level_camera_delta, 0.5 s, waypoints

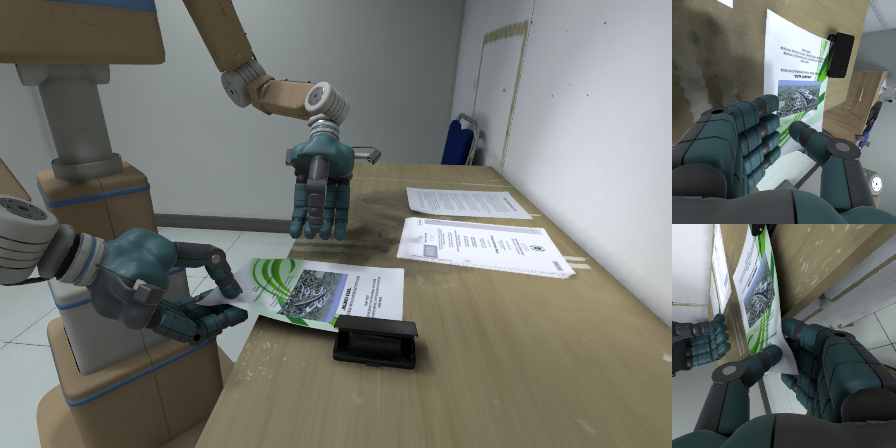R -174 328 473, 64 60 47, -37 78 -50, 0, tips 0 -16 180, 43 6 184, 14 6 184, -14 7 184, -43 6 184. L -33 270 633, -6 73 -69, -4 -69 -73, 12, tips 0 21 180, 43 -17 183, 14 -17 183, -14 -17 183, -43 -17 183. Camera 345, 0 39 92, 100 -1 0

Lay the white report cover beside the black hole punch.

R500500500500500500500t500500499i500506500m500506500r500506500l500506500 L498509469500507500501t500500500i500500500m500500500r500500500l500499501
